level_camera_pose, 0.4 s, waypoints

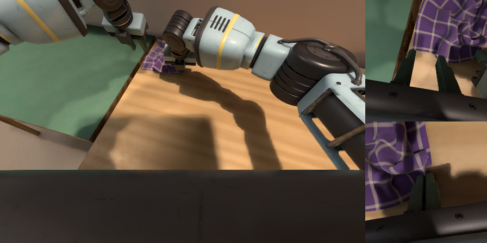R -4 407 470, 2 92 39, 100 2 -10, 2. L -155 311 468, 7 92 38, 98 0 -19, 33. Base. Head 0 62. Camera 1223, 0 88 47, 100 0 0
R499602368502592539600502490002 L461578367507592538598500481033 B500500500 E500500

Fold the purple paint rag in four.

R501599367503592539600501490000 L461583368507593537598500482033
